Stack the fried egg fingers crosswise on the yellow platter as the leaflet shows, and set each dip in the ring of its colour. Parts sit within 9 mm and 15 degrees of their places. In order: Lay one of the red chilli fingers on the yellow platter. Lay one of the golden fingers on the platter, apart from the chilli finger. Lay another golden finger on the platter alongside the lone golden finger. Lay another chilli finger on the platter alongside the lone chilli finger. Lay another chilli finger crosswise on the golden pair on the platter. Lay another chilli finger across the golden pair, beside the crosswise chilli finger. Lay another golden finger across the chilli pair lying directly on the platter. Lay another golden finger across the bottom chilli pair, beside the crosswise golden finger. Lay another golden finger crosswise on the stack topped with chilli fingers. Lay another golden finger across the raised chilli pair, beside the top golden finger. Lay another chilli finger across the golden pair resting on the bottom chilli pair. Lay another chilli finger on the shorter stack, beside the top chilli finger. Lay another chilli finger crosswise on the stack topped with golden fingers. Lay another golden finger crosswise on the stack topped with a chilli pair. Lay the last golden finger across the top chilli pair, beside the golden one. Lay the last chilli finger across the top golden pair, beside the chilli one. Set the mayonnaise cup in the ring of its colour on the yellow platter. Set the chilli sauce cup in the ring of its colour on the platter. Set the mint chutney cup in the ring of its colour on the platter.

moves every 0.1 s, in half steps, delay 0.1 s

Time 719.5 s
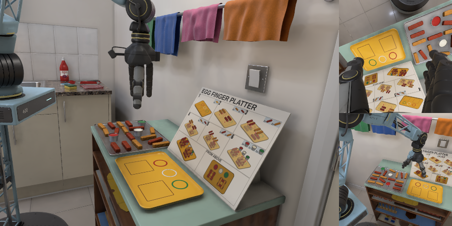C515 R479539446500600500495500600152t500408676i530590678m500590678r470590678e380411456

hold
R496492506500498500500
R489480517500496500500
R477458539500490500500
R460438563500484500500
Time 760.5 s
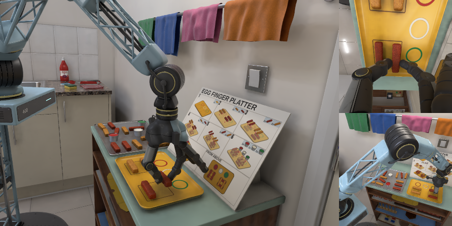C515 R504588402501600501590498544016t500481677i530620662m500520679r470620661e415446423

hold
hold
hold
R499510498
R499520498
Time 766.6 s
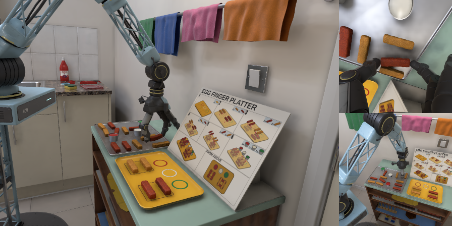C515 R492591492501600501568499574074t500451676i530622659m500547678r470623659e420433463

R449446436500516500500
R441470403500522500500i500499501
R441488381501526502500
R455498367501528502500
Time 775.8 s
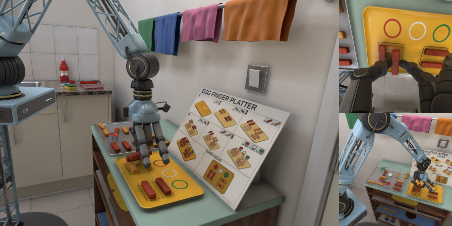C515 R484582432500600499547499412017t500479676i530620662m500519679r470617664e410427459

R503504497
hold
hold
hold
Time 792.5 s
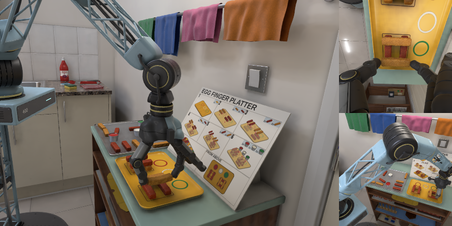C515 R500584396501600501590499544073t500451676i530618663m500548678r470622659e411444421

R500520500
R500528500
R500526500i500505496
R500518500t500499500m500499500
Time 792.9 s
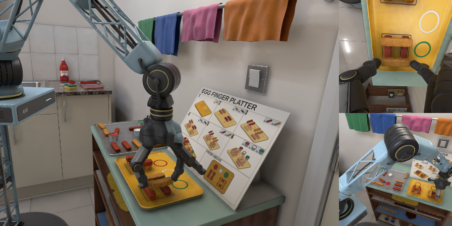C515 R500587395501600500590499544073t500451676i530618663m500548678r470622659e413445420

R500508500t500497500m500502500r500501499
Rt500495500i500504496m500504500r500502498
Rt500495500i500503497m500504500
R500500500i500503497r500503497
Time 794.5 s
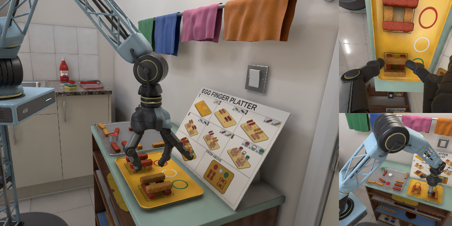C515 R491582412502600500589498545048t500462676i530625657m500534678r470621661e406434430

R439500614t500506500m500494500
R440500616m500499500
R438500616502498499500t500501499i500498502m500497499r500503497
R438500616502496499500t500502500i500500501m500498500r500504496e475468551
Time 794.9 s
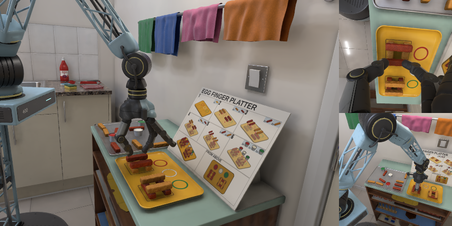C515 R478582435502600500589499547031t500472676i530625657m500526678r470621661e401425442

R437500614501496502500t500502499i500499501m500498499r500503497e476472550
R439500614501496502500i500498501m500499500r500503497
R438500616t500501500m500499500
R437498614503498501500r500503497
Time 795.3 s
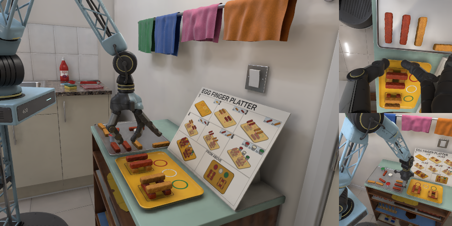C515 R465582459502600500587498549027t500473676i530622659m500524678r470619662e396419454

R437500614503496501500i500503497
R439500614i500507494r500506494
R438500616501496502500i500505496r500505496
R438500616i500505496
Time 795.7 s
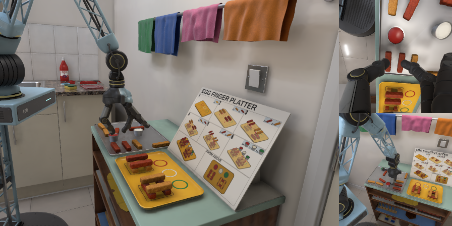C515 R452582482502600501586498551026t500474676i530618663m500523678r470618663e391414466

R437500614i500504496r500505496
R439500614502496499500r500504496
R440500616i500503497
R439502614503496501500i500505496r500503497
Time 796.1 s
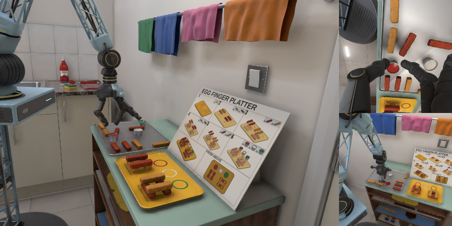C515 R440582505502600500585498552026t500474676i530621660m500523678r470622659e387412479

R445510603i500503497r500505496
R450520588501498502500i500503497r500503497
R465526565r500503497
R479522540r500501499
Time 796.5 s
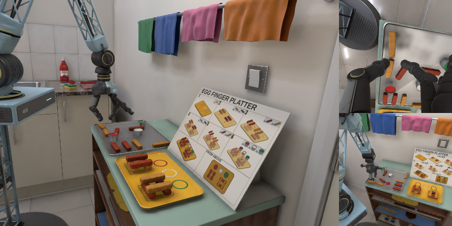C515 R428584526502600500584498554026t500474676i530624658m500523678r470624658e386412491

R489514517
hold
R500500500502498499500
hold
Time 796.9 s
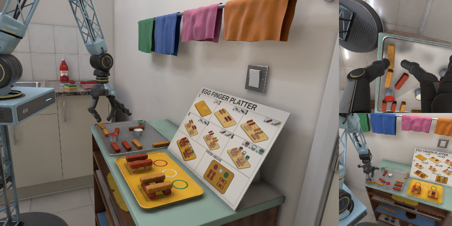C515 R425587532502600500584499554026t500474676i530625657m500523678r470625657e388413495

hold
R497506499
R494514496
R492522495
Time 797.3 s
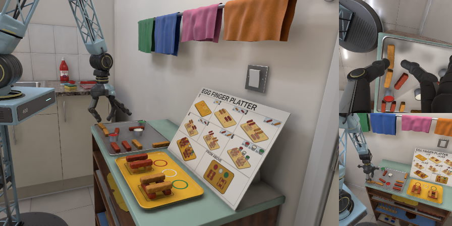C515 R425587532502600501584498555026t500474676i530625657m500523678r470625657e388413495

R493524494
R497520497
R499512498
R503504501
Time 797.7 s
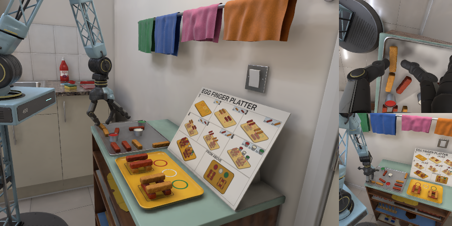C515 R424591531502600501584498555026t500474676i530625657m500523678r470625657e392415498

R506500504
R512500508
R514500509
R514500509
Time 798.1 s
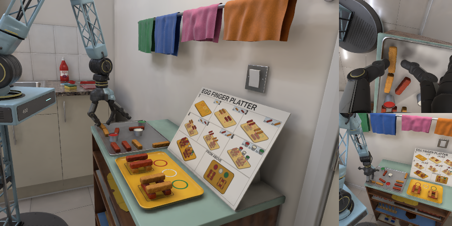C515 R425592532502600501584498555026t500474676i530625657m500523678r470625657e393416498

R510500505
R499500498
R489500494
R489498494
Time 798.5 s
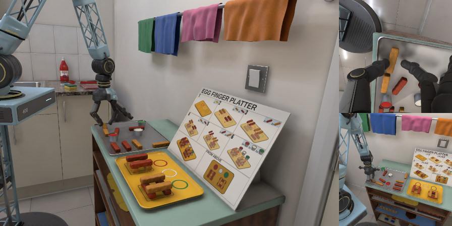C515 R427592533502600501584498555026t500474676i530625657m500523678r470625657e394416498

hold
hold
hold
R499502498500506500500
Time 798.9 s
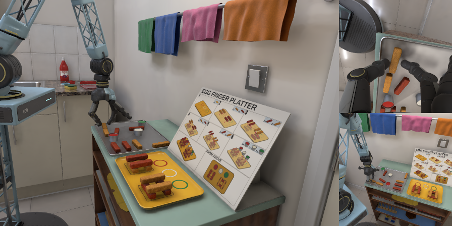C515 R425592532502600501584498555026t500474676i530625657m500523678r470625657e393416498

R499504498500512500500
R499504498500520500500
R501504497500524500500
R501508497500520500500
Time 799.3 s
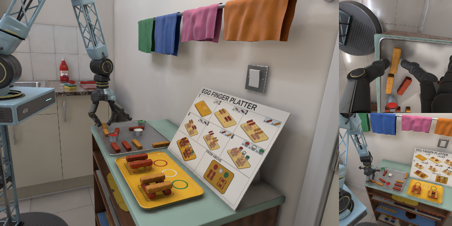C515 R425593532502600501589498546026t500474676i530625657m500523678r470625657e393416499

R501514497500516500500t500502500m500499500
R500512500t500505500m500495500
R498506501
R500502500t500505500m500495500
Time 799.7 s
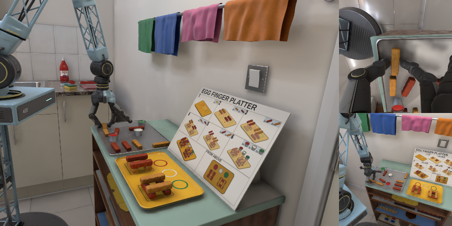C515 R425595531502600501593498537024t500475676i530625657m500522678r470625657e394417502

Rt500505500m500495500
Rt500505500m500495500
Rt500505500m500494500
Rt500502499m500497499
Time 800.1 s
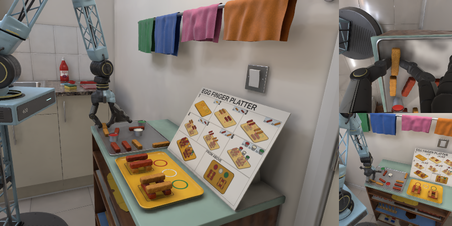C515 R425595531502600500593498537018t500478676i530625657m500519679r470625657e394417502

Rt500503499i500498502m500496498r500498502
Ri500497503m500495498r500497503
R500498500
R500492500i500497502
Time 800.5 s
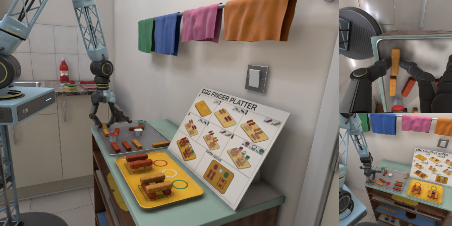C515 R425595531502600500593498537017t500479676i530623658m500519679r470623658e394417502

R500482500i500499500
R501470497
R505448490i500500501
R509432479
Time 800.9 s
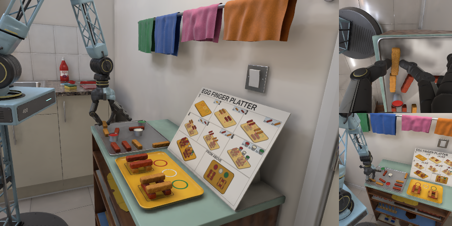C515 R425590531502600500593498538017t500479676i530621659m500519679r470622659e391415500

R522430453
R536442426
R550466401501498502500
R557484386
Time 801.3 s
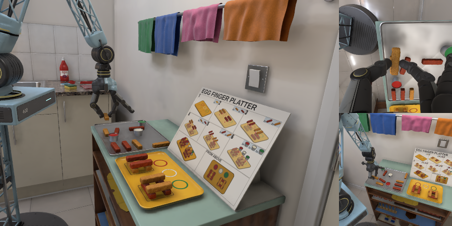C515 R431577520502600501593498538017t500479676i530620661m500519679r470622659e380409488

R561496376498496501500
R563500375
R563500375
R563500375500498500500
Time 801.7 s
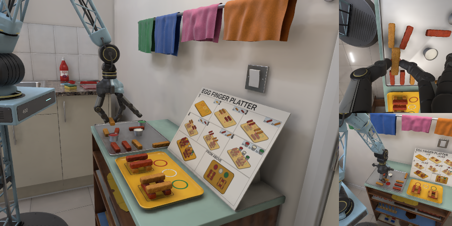C515 R443576496502600501592498540017t500479676i530620661m500519679r470622659e381409477

R561500374
R561500374497498499500
R561500376497498499500
R564500377497496499500
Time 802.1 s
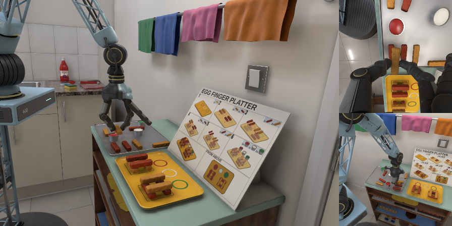C515 R455576473501600502591498541017t500479676i530620661m500519679r470622660e387412466

R563500375
R560500378497498499500
R554504389
R548508402499498498500
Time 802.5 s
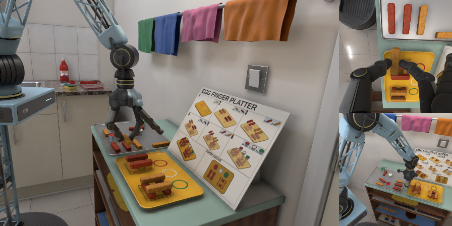C515 R467577448501600501590498543017t500479676i530620661m500519679r470622660e393417454

R535514431
R522516457
R509510484
hold
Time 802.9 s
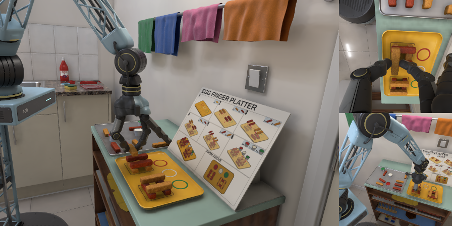C515 R475579433501600502590498544017t500479676i530620661m500519679r470622660e399423445

R500500500
hold
hold
hold
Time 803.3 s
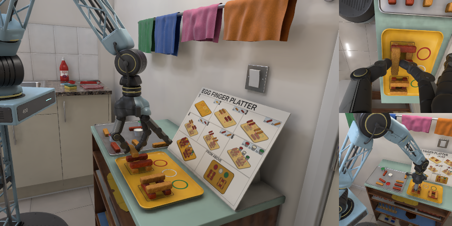C515 R476580432502600501590498544017t500479676i530620661m500519679r470622660e399423445

R498508501500498500500
R500520500500496500500
R500528500
R500528500
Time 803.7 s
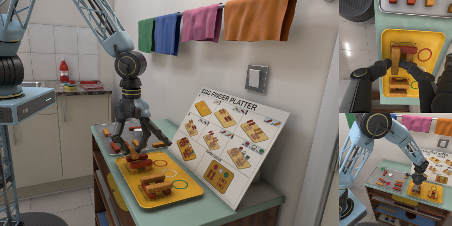C515 R476582432502600501589498545017t500479676i530620661m500519679r470622659e400424445

R498518501t500501499i500501499m500498499r500501499
R500508500t500498499i500503497m500501499r500502498
R500502500t500497499i500504496m500504499
Rt500497500r500504497
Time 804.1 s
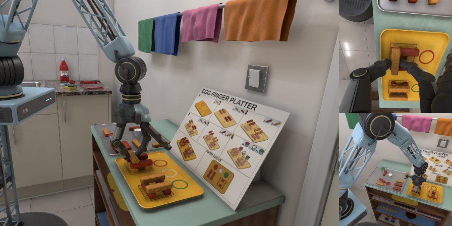C515 R476586432502600501589498545019t500478676i530621660m500520678r470622660e403426444

Rm500503500r500504496
Rr500503497
R500498500
R500488500i500501500
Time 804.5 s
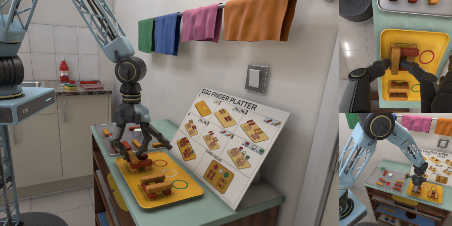C515 R476586432502600501589498545024t500476676i530624657m500523678r470625657e403426444

R500476500t500499500m500501500
R500464504
R499460515
R499472541
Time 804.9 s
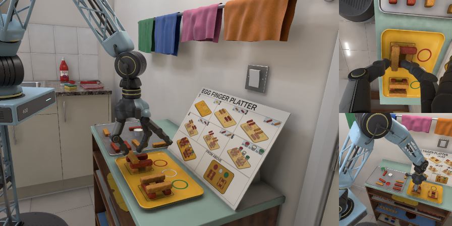C515 R476581432502600501589498545025t500475676i530625657m500523678r470625657e400424445

R501486568500498500500
R501498598500496500500
R500502618500496500500
R500506629500496500500
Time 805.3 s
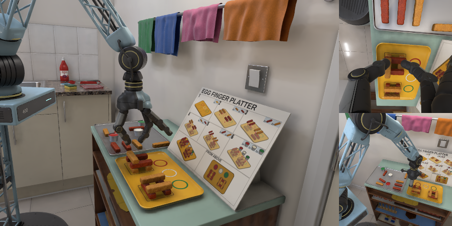C515 R475578448502600501588498547026t500475676i530625657m500523678r470625657e398421451

R500514629
R501530620500496500500
R501544603
R498540574
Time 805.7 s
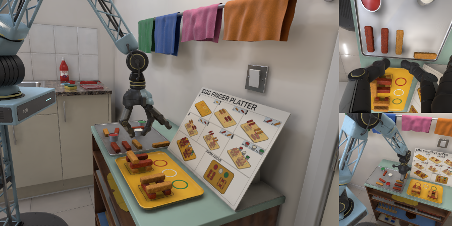C515 R475582473502600500587498549026t500475676i530625657m500523678r470625657e402420463

R500528545503498501500
R499512520
hold
hold
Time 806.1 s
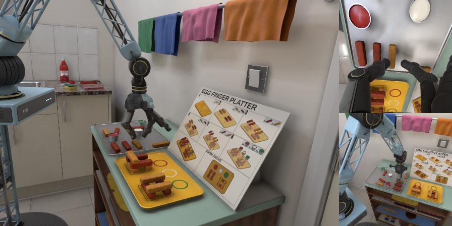C515 R475587481501600501587498550026t500475676i530625657m500523678r470625657e408423468

hold
R496510495500502500500
R491520493
R492528495
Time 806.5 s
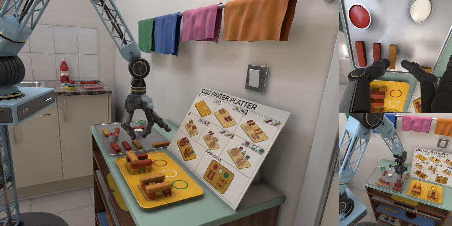C515 R475588481501600501587498549026t500475676i530625657m500523678r470625657e408424468

R497528497
R500520500
R500512500
R501504502
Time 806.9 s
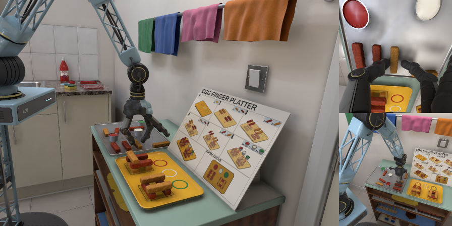C515 R474593480501600501587498549026t500475676i530625657m500523678r470625657e411426468

R504502505
R508500505
R511500506
R510498505
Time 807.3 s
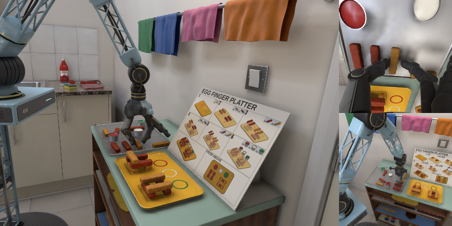C515 R475593481501600501587498549026t500475676i530625657m500523678r470625657e412427468

R508498503
R500500500
R492500497
hold
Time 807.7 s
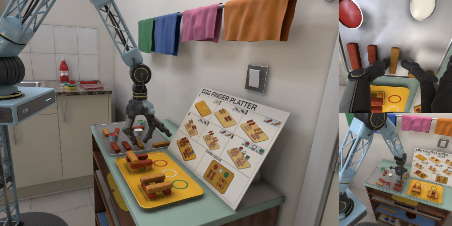C515 R476593482501600501587498549026t500475676i530625657m500523678r470625657e413427468

hold
hold
hold
R500502500500506500500
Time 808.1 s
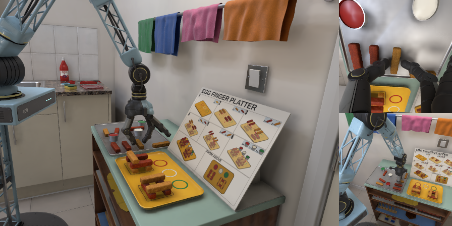C515 R475593481501600501587498549026t500475676i530625657m500523678r470625657e412427468

R500504500500510500500
R500508500500512500500
R500508500500512500500t500502500m500498500
R500506500t500505500m500495500
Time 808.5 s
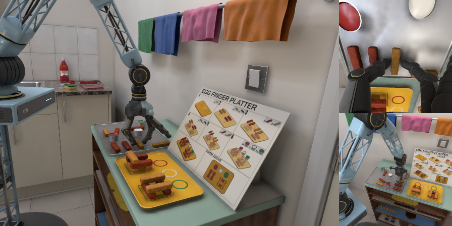C515 R475594481501600501590498544026t500475676i530625657m500523678r470625657e413427469

R502504499
Rt500505500m500495500
R500502500t500505500m500495500
Rt500506500m500494500
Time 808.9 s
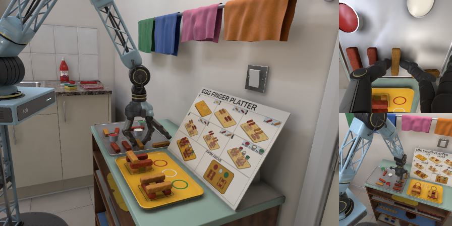C515 R475595481501600501591498541019t500478676i530625657m500520679r470625657e414427470

Rm500493499
Rt500503499i500499501m500496498r500499501
Rt500503499i500498502m500495498r500498502
Rr500497503
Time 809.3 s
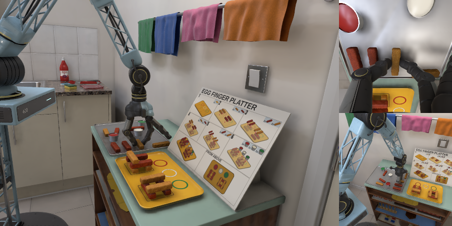C515 R475595481501600501591498541017t500480677i530625657m500519679r470625657e413427470

R500498500r500497503
R500492500i500499501
R500482500r500499500
R499470498
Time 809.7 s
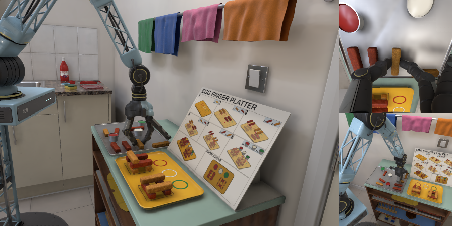C515 R475594481501600501591498541017t500480677i530623659m500519679r470622660e413427470

R497448493
R495432481
R489428455
R485442429
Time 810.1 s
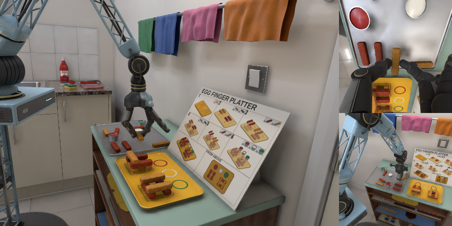C515 R475583479502600501591498541017t500480677i530623659m500519679r470617664e406422469

R490466403500498500500
R502486388
R521496383500498500500
R538500387500498500500
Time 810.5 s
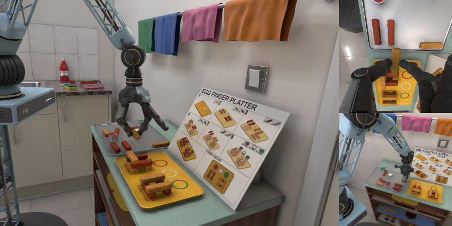C515 R474576459502600501591498542017t500480677i530623659m500519679r470616664e398418461

R550504401498498501500
R553508422498498501500
R544514449
R529516470
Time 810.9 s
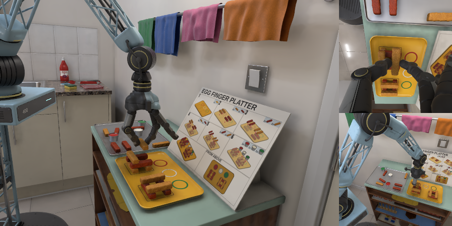C515 R484577440501600501590498544017t500480677i530623659m500519679r470616664e403423451

R515512488
hold
hold
hold
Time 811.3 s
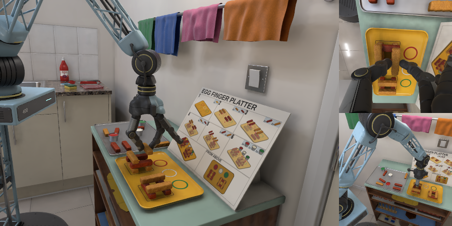C515 R487580437502600501590498544017t500480677i530623659m500519679r470616664e406426448

hold
R498510501500498500500
R497520499500496500500
R497528499
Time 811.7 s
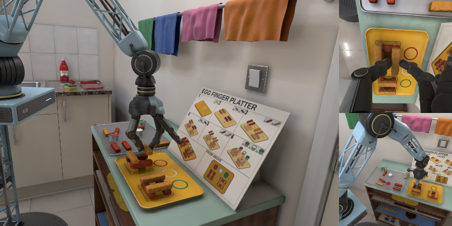C515 R486581438502600501589498545017t500480677i530623659m500519679r470616664e406426448

R500526500r500505496
R501518502t500502499m500497499r500508493
R500510500t500498499i500501499m500501499r500509493
Rt500496499i500502498m500503499r500505496
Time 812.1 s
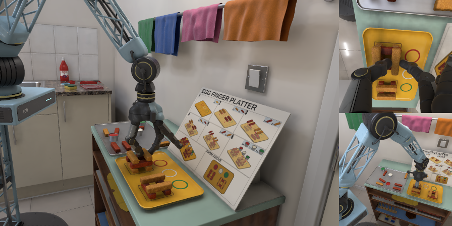C515 R486585438502600501589498545017t500479677i530623659m500520679r470620661e409429447

Rt500496499m500503499r500503497
Ri500503497
Rt500498500r500501499
R500498500
R500488500
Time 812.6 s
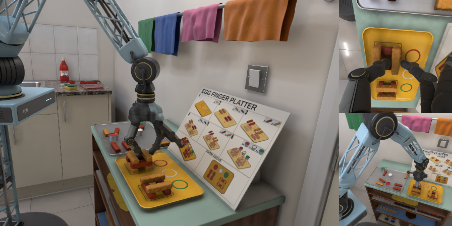C515 R486586437502600501589498545024t500475676i530622659m500523678r470624657e409429447

R501476502t500499500
R498464505
R492460514
R483470532
